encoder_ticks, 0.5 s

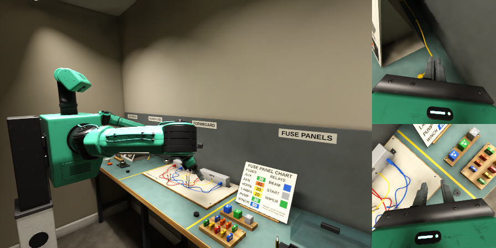R joints 108 70 -121 126 -126 79 -78, 534 -406 167, 42 -33 -84, -62 -78 -1, 31. L joints 97 43 -116 79 -125 72 -79, 767 443 150, 41 53 -74, 79 -61 0, 2. Torso joints 694. Base. Camera -134 -1051 563, 66 74 -13, 74 -67 -3
3280,2841,667,3482,609,2944,1156,31,3148,2535,727,2947,621,2871,1152,2,694,0,0,2048

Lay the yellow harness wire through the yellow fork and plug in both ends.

3281,2841,667,3482,610,2944,1156,31,3224,2514,746,3116,675,3053,1280,0,693,0,0,2048
